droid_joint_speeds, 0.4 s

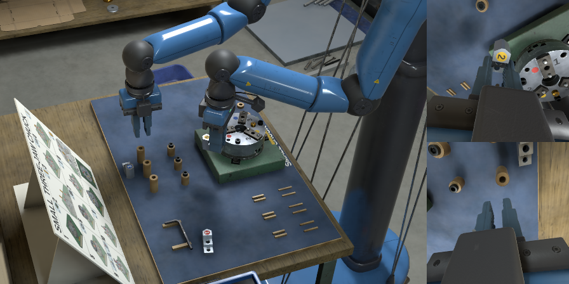R joints -16 28 63 0 -91 -71, 581 -70 85, 0 1 -100, 100 -4 0, 17. L joints -20 5 104 0 -109 -20, 439 85 130, 1 0 -100, -64 -76 -1, 20. Torso joints 828. Base. Camera 933 1249 1250, -29 -69 -66, -93 35 4

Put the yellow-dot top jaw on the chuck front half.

[0.00, 0.00, 0.00, 0.00, 0.00, 0.00, 0.82, -0.42, -0.50, 0.63, -0.01, -0.13, -0.28, 1.00, 0.000, 0.000, 0.000, 0.000]
